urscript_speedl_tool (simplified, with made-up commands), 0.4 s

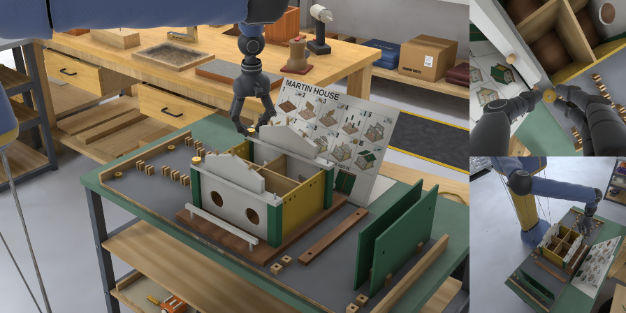R 30 772 1568, -1 100 -1, -98 -1 -19, 20, tips 0 -21 176, 15 22 178, -15 22 178. Base. Camera 968, -1 49 87, 100 3 0

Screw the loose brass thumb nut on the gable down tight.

speedl(in_tool([-0.010, 0.002, 0.002, 0.00, 0.01, -1.88]), a=5)
rq_move(220)
set_thumb([0.000, 0.000, 0.000])
set_index([0.000, 0.000, 0.000])
set_middle([0.000, 0.000, 0.000])
set_base([0.000, 0.000, 0.000])
